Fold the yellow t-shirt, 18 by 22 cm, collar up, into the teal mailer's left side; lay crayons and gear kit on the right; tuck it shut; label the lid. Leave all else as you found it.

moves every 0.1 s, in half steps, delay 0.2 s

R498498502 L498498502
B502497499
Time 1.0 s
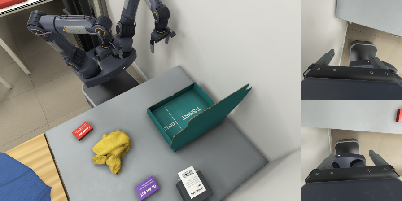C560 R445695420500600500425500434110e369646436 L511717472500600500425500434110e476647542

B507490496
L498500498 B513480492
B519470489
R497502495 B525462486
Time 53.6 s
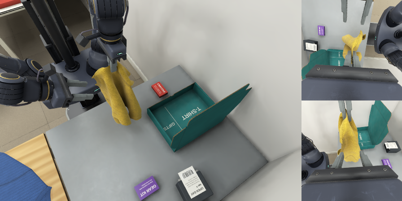C560 R441644342569560540550500414050e335611360 L463631356488599492447500585004e446607427

R453520469506500489500
R464538475506498491500
R475560481508498489500
R480570486508498489500
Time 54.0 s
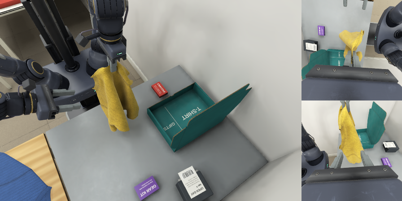C560 R430648335574552543550499414055e329611362 L463631356488599492447500585004e446607427

R478572486506498489500
R478570484506498489500
R478570484508498489500
R478570484508498489500
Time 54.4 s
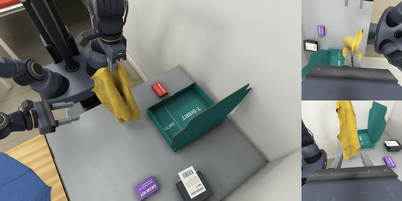C560 R426663331577544547552500414055e327614357 L463631356488599492447500585004e446607427

R480564486506498489500
R487540494503498492500
hold
hold
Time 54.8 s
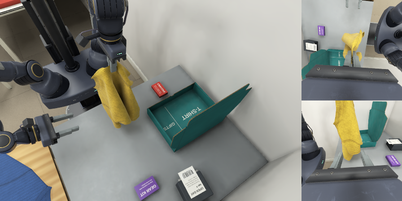C560 R421678327580534550553500415055e326620348 L463631356488599492447500585004e446607427

R500498502
hold
hold
hold
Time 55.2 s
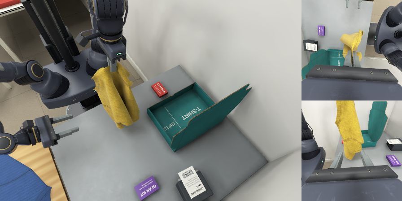C560 R421678327580534550553500415055e326621347 L463631356488599492447500585004e446607427

hold
hold
hold
hold
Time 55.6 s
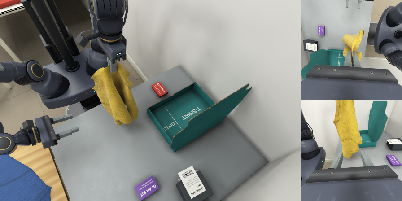C560 R421678327580534550553500415055e326621347 L463631356488599492447500585004e446607427

hold
hold
hold
hold
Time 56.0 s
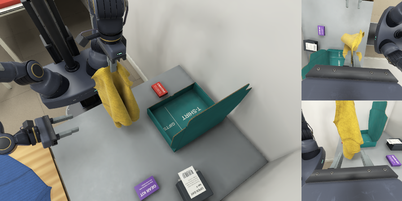C560 R421678327580534550553500415055e326621347 L463631356488599492447500585004e446607427

hold
hold
hold
hold
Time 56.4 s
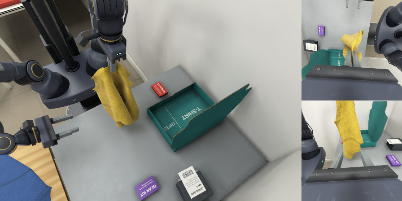C560 R421678327580534550553500415055e326621347 L463631356488599492447500585004e446607427

hold
hold
hold
hold
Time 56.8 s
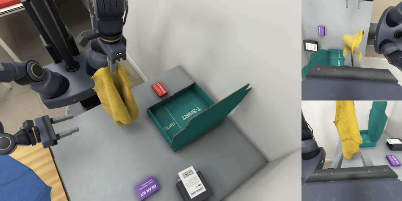C560 R421678327580534550553500415055e326621347 L463631356488599492447500585004e446607427

hold
hold
hold
hold
